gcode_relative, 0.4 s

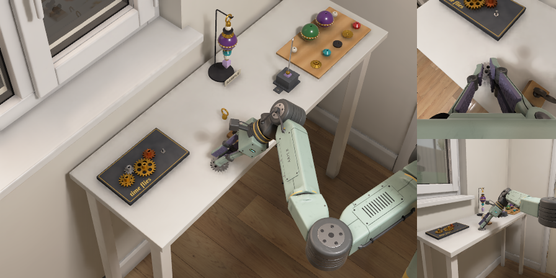R 645 330 33, 41 51 -75, 78 -63 -1, 13. Camera -230 1038 1541, 49 -37 -79, -59 -80 1

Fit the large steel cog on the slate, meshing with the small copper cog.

G91 G1 X0.7 Y0.9 Z20.9 A0.0 B0.0 C0.0 S0.0
